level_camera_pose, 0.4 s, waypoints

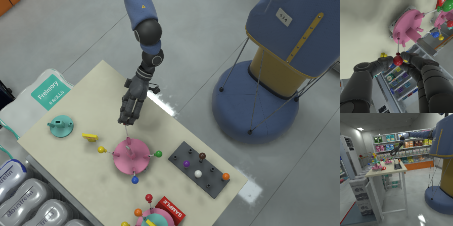R -162 1270 433, -43 65 -63, 26 -58 -77, 14, tips 0 -18 176, 15 19 178, -15 19 177. Base. Camera 2260, 1 94 33, 100 -1 0
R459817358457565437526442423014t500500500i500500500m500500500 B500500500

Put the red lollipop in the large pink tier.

R460822355458564436527442423000t500520491i500481493m500485494
